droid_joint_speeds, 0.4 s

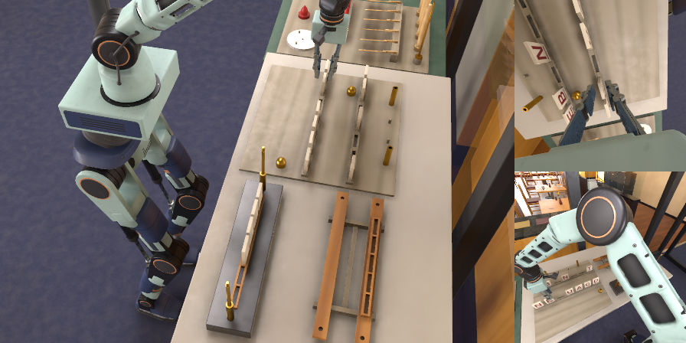R joints -9 50 37 89 -35 53 -33, 492 300 110, -1 -1 -100, -100 0 1, 26. Torso joints 414. Base. Camera 565 -934 1145, -14 62 -77, 98 22 0

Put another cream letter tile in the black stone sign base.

[-0.10, 0.08, -0.02, -0.11, -0.01, 0.02, 0.04, 0.81, 0.000, 0.000, 0.000, 0.000]
